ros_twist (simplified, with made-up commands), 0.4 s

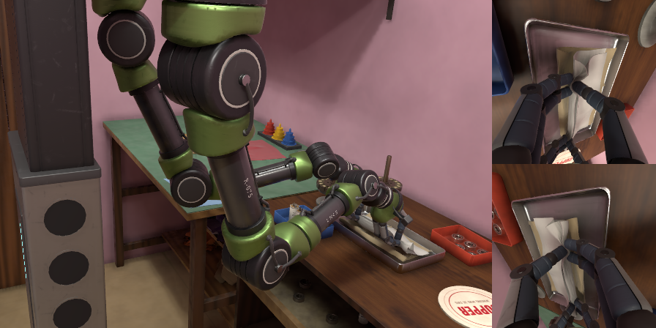R 682 -83 850, 38 1 -92, -92 -1 -38, 0, tips 0 -19 143, 12 -6 144, -12 -5 144. L 694 74 856, 38 1 -92, 92 1 38, 0, tips 0 6 145, 12 -9 146, -12 -9 147. Base. Camera -208 -844 1445, 47 81 -35, 88 -48 6

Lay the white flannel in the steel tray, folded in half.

right_twist: {linear: {x: -0.004, y: -0.001, z: -0.003}, angular: {x: 0.00, y: 0.00, z: 0.00}}
right_gripper: {position: 0.000}
right_thumb: {thumb_x: 0.000, thumb_y: 0.000, thumb_z: 0.000}
right_index: {index_x: 0.000, index_y: 0.000, index_z: 0.000}
right_middle: {middle_x: 0.000, middle_y: 0.000, middle_z: 0.000}
left_twist: {linear: {x: -0.002, y: 0.001, z: -0.001}, angular: {x: 0.00, y: 0.00, z: 0.00}}
left_gripper: {position: 0.000}
left_thumb: {thumb_x: 0.000, thumb_y: 0.000, thumb_z: 0.000}
left_index: {index_x: 0.000, index_y: 0.000, index_z: 0.000}
left_middle: {middle_x: 0.000, middle_y: 0.000, middle_z: 0.000}
cmd_vel: {linear: {x: 0.000, y: 0.000}, angular: {z: 0.000}}
